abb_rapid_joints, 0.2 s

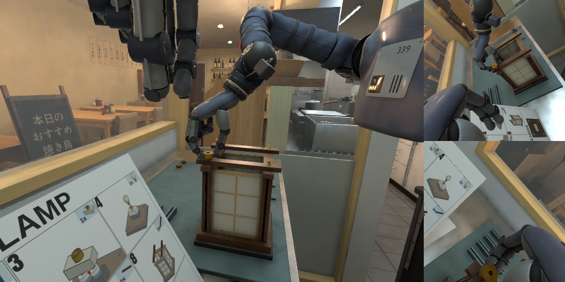R joints 111 7 -117 104 64 -62 100, 511 56 239, 0 1 -100, 99 15 0, 17, tips 15 30 124, 23 63 125, 7 60 125, -10 43 56, -22 41 51. L joints 87 60 -63 72 118 -102 -69, 521 368 384, 0 0 -100, 0 100 0, 20, tips 15 -29 124, 24 -65 125, 6 -64 125, -10 -40 66, -21 -39 60. Torso joints 765. Base. Camera 482 520 380, 4 -97 -24, -100 -5 2
T_ROB_R: MoveAbsJ [110.8,7.3,-117.4,104.5,64.1,-61.8,100.1], vmax, fine, tool0;
T_ROB_R: g_MoveTo 17.1;
T_ROB_R: Set_thumb [15.2,29.7,124.3];
T_ROB_R: Set_index [23.2,63.2,125.0];
T_ROB_R: Set_middle [6.7,60.4,124.7];
T_ROB_R: Set_ring [-10.5,42.8,56.1];
T_ROB_R: Set_little [-21.9,41.4,51.1];
T_ROB_L: MoveAbsJ [86.9,60.4,-63.3,72.3,118.2,-102.2,-69.0], vmax, fine, tool0;
T_ROB_L: g_MoveTo 20.2;
T_ROB_L: Set_thumb [14.8,-29.2,124.1];
T_ROB_L: Set_index [23.6,-64.6,125.2];
T_ROB_L: Set_middle [6.5,-64.2,125.1];
T_ROB_L: Set_ring [-9.8,-40.3,66.1];
T_ROB_L: Set_little [-21.4,-39.1,59.7];
Set_torso [764.9];
Set_base [0.0,0.0,0.0];

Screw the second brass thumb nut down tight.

T_ROB_R: MoveAbsJ [108.9,-0.1,-114.8,97.3,72.0,-79.1,118.9], vmax, fine, tool0;
T_ROB_R: g_MoveTo 2.1;
T_ROB_R: Set_thumb [17.5,43.4,120.8];
T_ROB_R: Set_index [22.4,58.6,123.7];
T_ROB_R: Set_middle [6.3,53.8,121.9];
T_ROB_R: Set_ring [-10.7,43.1,56.0];
T_ROB_R: Set_little [-21.5,41.4,51.2];
T_ROB_L: MoveAbsJ [86.9,60.3,-63.3,72.1,118.1,-102.2,-68.9], vmax, fine, tool0;
T_ROB_L: g_MoveTo 20.4;
T_ROB_L: Set_thumb [14.7,-29.1,124.5];
T_ROB_L: Set_index [23.3,-64.5,125.7];
T_ROB_L: Set_middle [6.5,-64.1,125.1];
T_ROB_L: Set_ring [-9.9,-40.2,65.3];
T_ROB_L: Set_little [-20.8,-39.2,59.1];
Set_base [-0.1,0.0,0.0];
